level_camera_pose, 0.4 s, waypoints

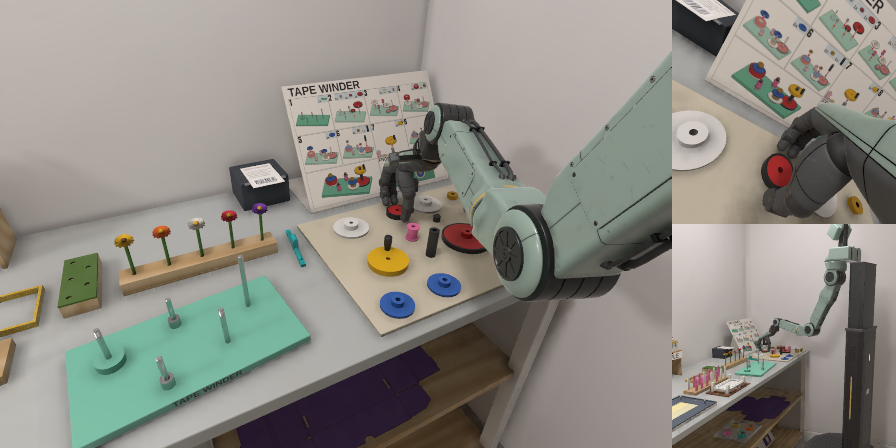R 145 452 780, 0 100 0, -30 0 95, 58, tips 20 17 149, 31 94 150, 8 95 150, -13 49 79. Base. Camera 483, 0 54 84, 100 0 0
R536613445500600500470500595058t500500500i500500500m500500500r500500500 B500500500

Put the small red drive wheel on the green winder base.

R536614445500600500470500595045t500511499i500495499m500494498r500500498
